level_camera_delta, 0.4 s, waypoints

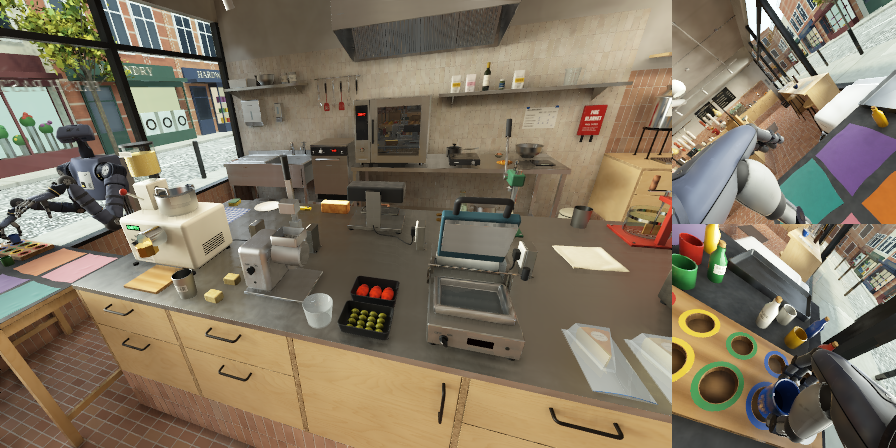R -2198 709 1661, 1 100 0, -45 0 -89, 44, tips 15 18 125, 21 76 126, 4 77 125, -12 71 122, -27 73 109. L -1613 467 1351, -22 91 -36, 47 42 77, 96, tips 15 12 123, 21 -106 124, 4 -106 125, -13 -107 122, -28 -104 102. Base. Camera 789, -3 42 91, 100 7 0

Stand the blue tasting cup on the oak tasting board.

R501509500500500500496t500502500i500498500m500498499r500500500l500500500 L501500500 B500500500
